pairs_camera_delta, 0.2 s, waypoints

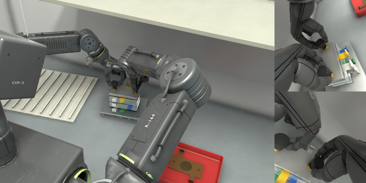R -5 -18 1073, -5 79 61, 35 -56 75, 20, tips 11 23 104, 20 56 106, 5 56 105, -8 34 51, -18 33 45. L -86 -33 1085, -7 78 62, -99 3 -14, 21, tips 16 -21 105, 20 -55 105, 5 -55 105, -8 -34 51, -17 -33 46. Base. Camera 1575, 4 -78 -62

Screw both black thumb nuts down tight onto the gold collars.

R: position x=+0 y=-1 z=+0 rotation rx=-0.6 ry=+24.9 rz=+18.5 grip=-15 thumb thumb_x=+4 thumb_y=+14 thumb_z=-4 index index_x=-1 index_y=-11 index_z=-3 middle middle_x=+0 middle_y=-7 middle_z=-2 ring ring_x=+0 ring_y=+1 ring_z=-2 little little_x=+0 little_y=+1 little_z=-2 | L: position x=+1 y=-1 z=+1 rotation rx=-2.0 ry=+25.1 rz=+17.9 grip=-15 thumb thumb_x=-5 thumb_y=-17 thumb_z=-5 index index_x=-1 index_y=+7 index_z=-2 middle middle_x=+0 middle_y=+5 middle_z=-2 ring ring_x=+0 ring_y=+0 ring_z=-2 little little_x=+0 little_y=-1 little_z=-2 | base forward=+1 left=+0 turn_left=+0.0
